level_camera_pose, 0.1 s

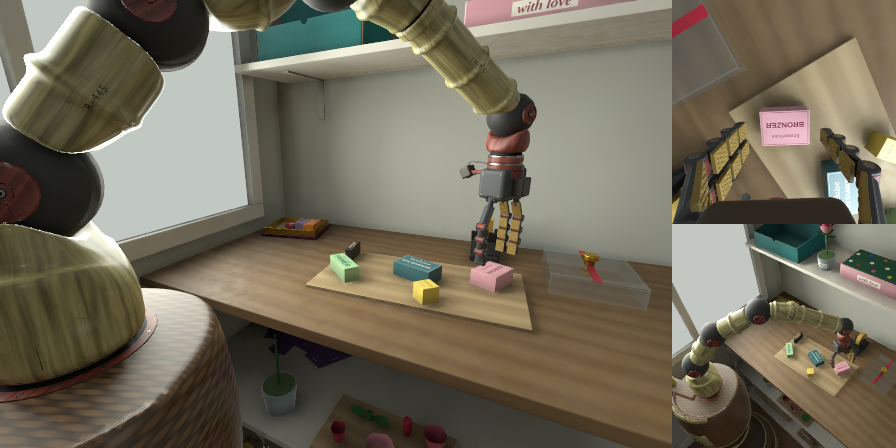R 333 251 642, 0 100 0, -80 0 -61, 97. Base. Camera 330, -1 27 96, 100 2 0
R583563411500600500420500439097 B500500500

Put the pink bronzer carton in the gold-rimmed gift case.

R583565410
